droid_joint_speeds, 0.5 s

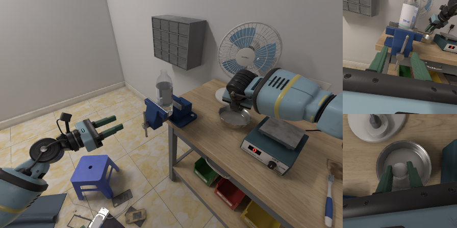R joints 119 22 -100 59 -120 69 76, 755 -248 94, 51 -29 -81, -49 -87 0, 30. L joints 41 41 -11 105 -80 32 -54, 588 242 117, 70 -71 -6, -71 -70 0, 50. Torso joints 381. Camera 208 6 493, 76 6 -64, 7 -100 0

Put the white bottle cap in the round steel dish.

[-0.18, -0.07, -0.02, -0.19, -0.08, -0.19, 0.03, 0.99, 0.00, 0.00, 0.00, 0.00, 0.00, 0.00, 0.00, 0.55, 0.000]
